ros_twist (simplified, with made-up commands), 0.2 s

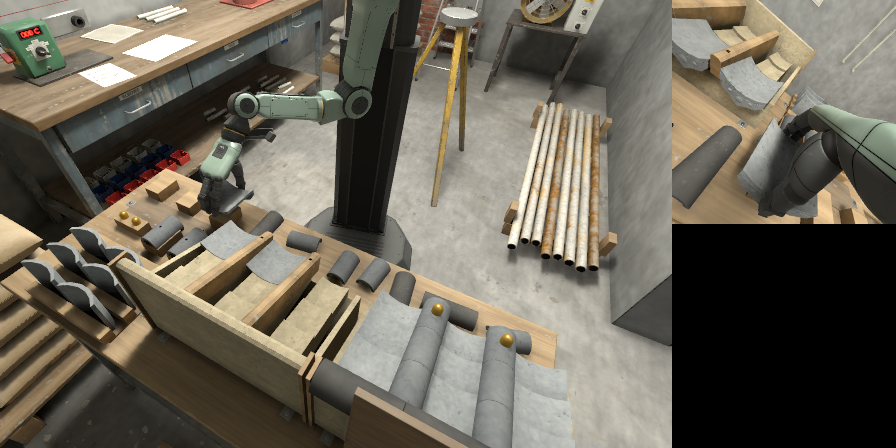R 478 -325 97, 11 -3 -99, 96 -26 11, 105, tips 19 -5 149, 31 119 150, 8 119 150, -13 49 71. Base. Camera 1148 126 788, -68 -13 -72, -22 97 3

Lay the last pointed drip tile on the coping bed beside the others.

twist: {linear: {x: 0.077, y: 0.157, z: 0.135}, angular: {x: -0.03, y: -0.17, z: 0.00}}
gripper: {position: 0.090}
thumb: {thumb_x: 0.000, thumb_y: 0.000, thumb_z: 0.000}
index: {index_x: 0.000, index_y: 0.000, index_z: 0.000}
middle: {middle_x: 0.000, middle_y: 0.000, middle_z: 0.000}
ring: {ring_x: 0.000, ring_y: 0.004, ring_z: -0.008}
cmd_vel: {linear: {x: 0.000, y: 0.000}, angular: {z: 0.00}}
